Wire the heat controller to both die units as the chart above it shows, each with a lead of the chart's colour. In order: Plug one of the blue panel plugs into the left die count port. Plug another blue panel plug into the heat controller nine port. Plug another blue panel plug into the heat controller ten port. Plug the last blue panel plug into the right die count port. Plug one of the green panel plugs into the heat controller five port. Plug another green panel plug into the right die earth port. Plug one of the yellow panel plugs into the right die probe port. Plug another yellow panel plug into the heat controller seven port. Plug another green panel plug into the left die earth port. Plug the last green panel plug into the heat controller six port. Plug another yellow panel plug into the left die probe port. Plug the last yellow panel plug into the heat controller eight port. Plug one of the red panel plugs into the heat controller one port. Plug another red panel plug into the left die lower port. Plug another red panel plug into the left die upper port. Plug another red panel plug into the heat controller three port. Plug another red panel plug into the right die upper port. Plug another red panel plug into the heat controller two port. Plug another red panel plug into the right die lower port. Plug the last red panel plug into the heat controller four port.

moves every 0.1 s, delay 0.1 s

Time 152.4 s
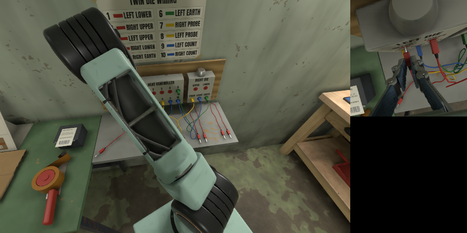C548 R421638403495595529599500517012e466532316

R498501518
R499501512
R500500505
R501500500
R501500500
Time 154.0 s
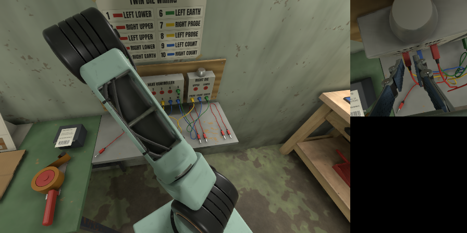C548 R422638405494594532599501516023e466532315

R501487495500499500500
R503483481500496500500e507484483
R505483465500491499500
R504487454500482499500
R503494448500472500500
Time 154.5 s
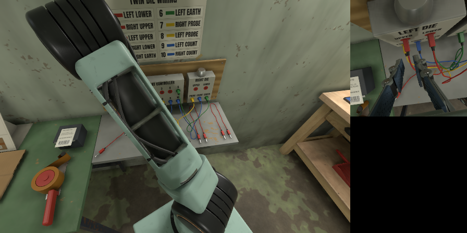C548 R423631394491594532596500526023e470526308

R500499450500465500500
R496500453499461499500
R492502458499461499500
R489505463499460499500
R488510469499459499500
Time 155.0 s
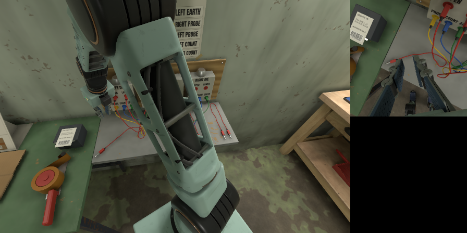C548 R422631369474595519559500581023e487514302

R486517475499457499500
R484525483499457499500
R482529490499458499500
R482534495500459500500
R482537499500460501500
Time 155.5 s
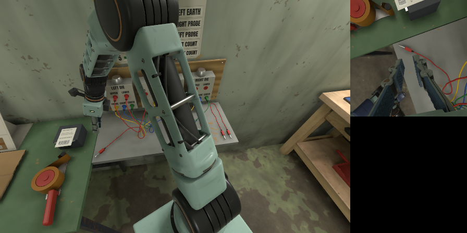C548 R414643358471596494483501599023e488520316

R483541500500461501500
R484543500501463501500
R488540500501470501500
R492535500501477501500
R496527500501486500500
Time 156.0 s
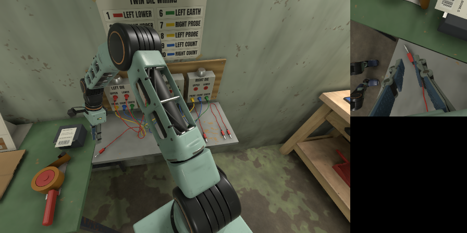C548 R406665358481595477426501567023e479542337

R498517500501494500500
R500508500
R501503500500500501500
hold
hold
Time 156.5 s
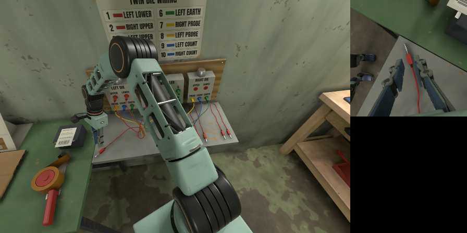C548 R405672358483595476419501559023e476550340

hold
hold
R500503500501499500500
R501508501
R501514501502498499500
R502518502502497498500
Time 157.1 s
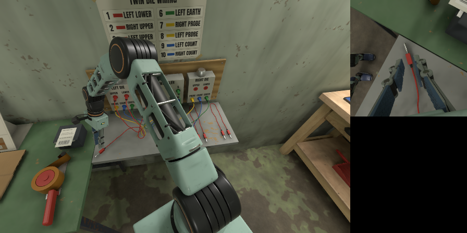C548 R405675358483596477419500558023e476550341

R501520500502498498500
R501518500
R500514500
R500511500
R500508500
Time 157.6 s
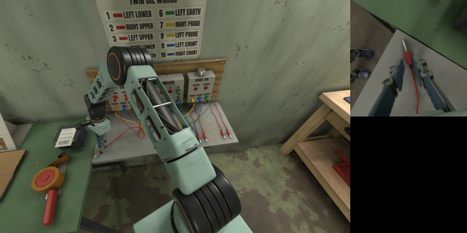C548 R406684358486597478417500556023e472556342

R500505500501500500477e495501497
hold
hold
hold
hold
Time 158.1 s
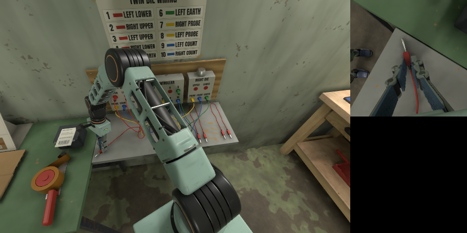C548 R406685358486597479417500556012e471556341

hold
R500499500
R500493500500501500500
R500484500500502500500
R501469499500508500500
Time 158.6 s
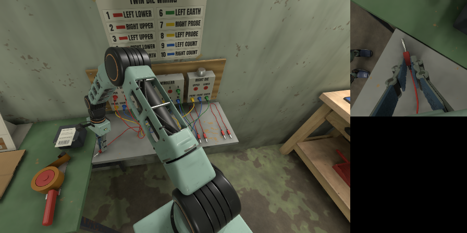C548 R406683358485597479418500557012e471556341

R502457499499514500500
R509449500499520499500
R518447502499525499500
R526448503499529500500
R532451504498530500500
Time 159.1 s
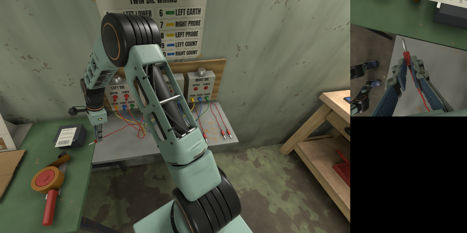C548 R411658359479597486443499582012e480536331

R535457506498530500500
R539461509499532501500
R542466511499532501500
R543471514499532500500
R544479518499533500500
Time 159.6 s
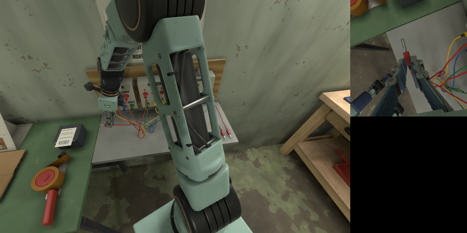C548 R432636363471596501500499600012e496516313

R545485519499534500500
R547492521500534500500
R547497524500533500500
R547500526500533500500
R546501527500533499500
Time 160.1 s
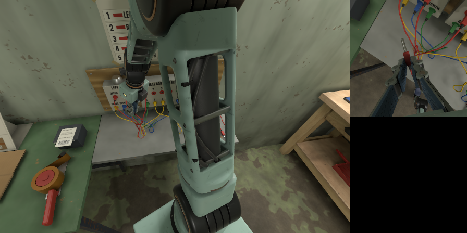C548 R456630375476595517559501580012e504509301

R546501529500533499500
R544502530500531499500
R542505533500530500500
R538509535500528500500
R527513535500521499500
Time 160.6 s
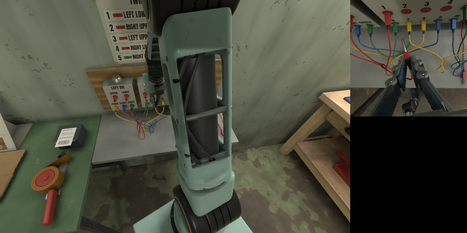C548 R480632392490596527595501532012e504510304

R514515531501512499500
R505512523
R500508514501501500500
R499503506
R499501502
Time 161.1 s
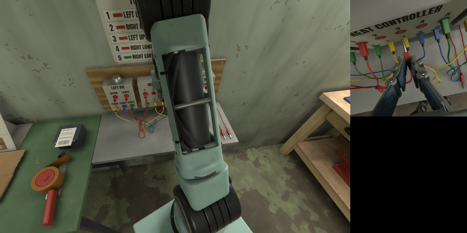C548 R486638404495596529599500517012e500516316

R499500500500500500500
hold
hold
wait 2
R500500504499500500500
R500501508497500500500
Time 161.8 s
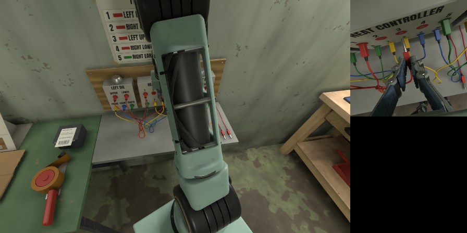C548 R486638405495596529599500517012e499516316

R500501509
R499500509
R499499509
R499500510
R498501511
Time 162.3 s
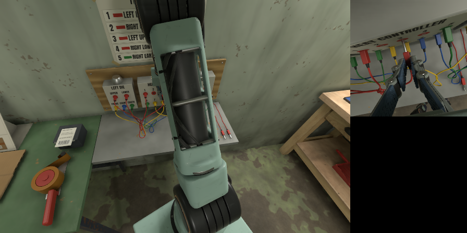C548 R485638409495596526599500517012e499519320

R498500512
R498501514
R498501513
R498501517e494506508
R497501519
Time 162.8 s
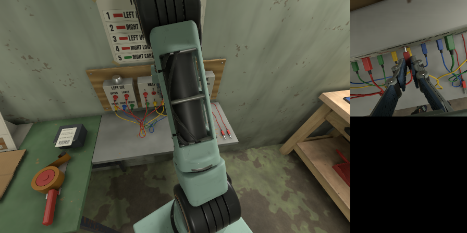C548 R484638414495597525599501517012e498522325

R498501513
R499501510
R500501505
R501501501
R501501500
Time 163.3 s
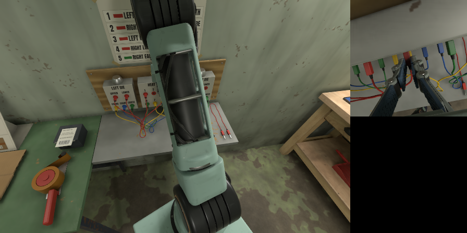C548 R484638416495597525599500517012e496523326

hold
hold
R501500501501500500511
hold
hold
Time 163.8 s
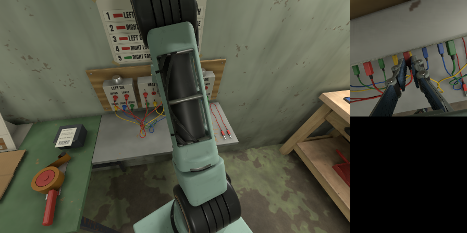C548 R484638415495596527599500517016e497522324

R499500499500500500500
R499496498
R500490497
R502485487500503500500
R504483472500509500500
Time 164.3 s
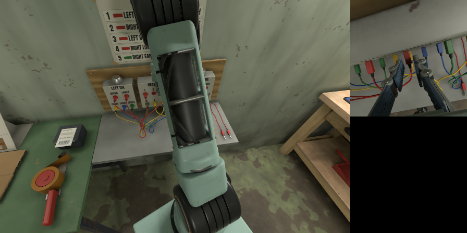C548 R484635414495596527599500516023e497521323

R508486462500519500500
R513494458499530500500
R518500462499537500500
R521501467499541499500
R524501470499543499500
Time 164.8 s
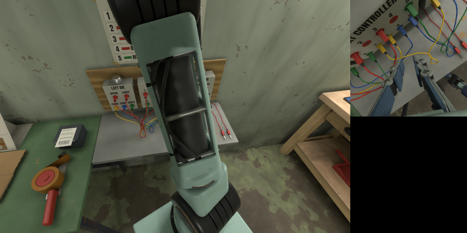C548 R492631394508596526594501467023e495513306

R525502474499542499500
R525504479499542499500
R526507481499543499500
R526510486499542499500
R527514489499543499500
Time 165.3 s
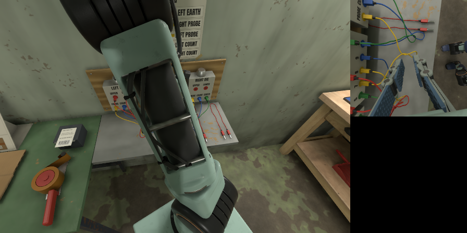C548 R505633382525596512542501409023e488513301

R526518493499542499500
R526521497499542499500
R527524501500543499500
R526526504500541500500
R525528505500541500500
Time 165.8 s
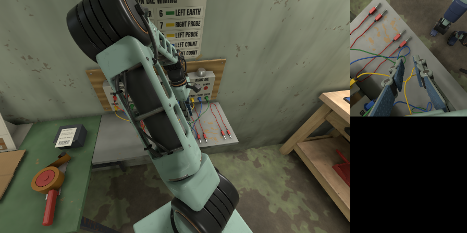C548 R520643380527596489463500407023e478525316

R525530506500541500500
R524532505500540500500
R523534504500539500500
R519533504500535500500
R513531503500529501500
